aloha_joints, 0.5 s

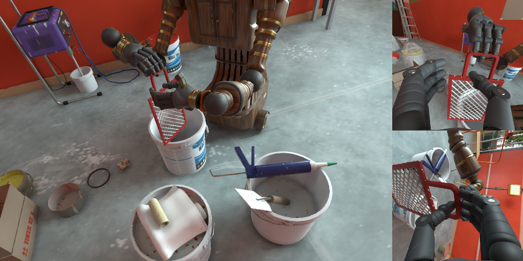R joints 30 10 112 79 -100 -39, 536 -72 720, 12 91 -40, 3 40 91, 7, tips 0 -13 144, 23 12 146, 0 12 146, -23 11 146. L joints 35 -2 81 86 -96 26, 604 -11 690, -8 -99 -8, -100 8 -1, 44, tips 0 31 145, 23 -30 146, 0 -30 147, -23 -30 147. Torso joints 345. Camera 1145 509 1204, -57 -42 -71, -48 87 -13
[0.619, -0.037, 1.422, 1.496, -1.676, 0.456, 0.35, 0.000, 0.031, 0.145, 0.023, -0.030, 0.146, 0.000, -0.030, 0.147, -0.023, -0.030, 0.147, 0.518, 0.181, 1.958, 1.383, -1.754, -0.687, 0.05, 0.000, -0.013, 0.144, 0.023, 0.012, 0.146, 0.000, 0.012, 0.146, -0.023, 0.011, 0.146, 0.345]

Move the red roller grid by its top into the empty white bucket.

[0.630, 0.050, 1.411, 1.581, -1.688, 0.456, 0.36, 0.000, 0.032, 0.145, 0.023, -0.031, 0.146, 0.000, -0.031, 0.147, -0.023, -0.030, 0.146, 0.339, 0.530, 2.236, 1.647, -1.624, -0.570, 0.00, 0.000, 0.014, 0.128, 0.023, -0.005, 0.139, 0.000, -0.004, 0.140, -0.023, -0.004, 0.139, 0.345]
